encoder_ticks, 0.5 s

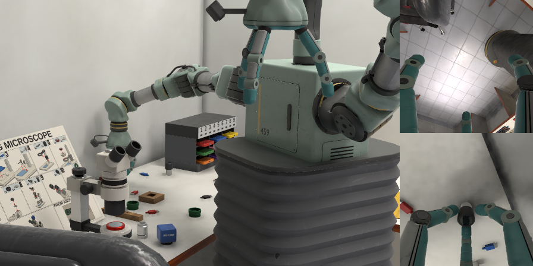R joints 107 99 -132 56 -100 80 -127, 181 -784 42, 0 0 -100, -50 -87 0, 33, tips 0 -24 146, 22 13 146, -21 12 146. L joints 151 50 -126 75 -119 149 -131, 426 419 506, -1 0 -100, 0 -100 0, 142, tips 0 82 147, 71 -41 147, -71 -41 147. Torso joints 334. Base. Camera 998 1191 638, -49 -85 -21, -87 50 2
3270,3173,543,2685,905,2960,602,33,0,-24,146,22,13,146,-21,12,146,3763,2612,612,2901,690,3742,553,142,0,82,147,71,-41,147,-71,-41,147,334,0,0,2048

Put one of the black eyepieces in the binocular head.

3204,3161,570,2679,953,2932,602,12,0,-20,147,16,10,146,-18,9,147,3762,2613,614,2903,690,3741,556,142,0,82,147,71,-41,147,-71,-41,147,334,0,0,2048
